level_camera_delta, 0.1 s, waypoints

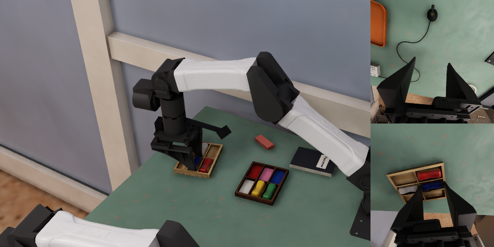R -59 975 1155, 1 100 -1, -33 -1 -95, 52. L -229 888 599, 5 100 -2, -43 0 -90, 75. Camera 1002, -5 60 80, 100 9 0

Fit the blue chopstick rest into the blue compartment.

R500502500500500500501 L500500500
